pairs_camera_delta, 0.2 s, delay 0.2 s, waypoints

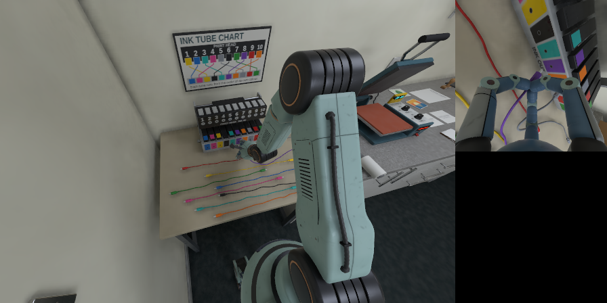R 75 -9 844, -26 -4 96, 67 -73 15, 1, tips 0 -9 133, 5 3 131, -8 7 133. Base. Head -14 52. Camera 1556, 0 -62 -78

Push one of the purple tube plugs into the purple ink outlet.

position x=+0 y=-10 z=+16 rotation rx=+0.9 ry=+6.2 rz=+8.0 grip=-1 thumb thumb_x=+0 thumb_y=+9 thumb_z=-6 index index_x=-9 index_y=-5 index_z=-7 middle middle_x=+11 middle_y=-8 middle_z=-9 | base forward=+0 left=+0 turn_left=+0.0 | head pan=-0.5 tilt=-0.2
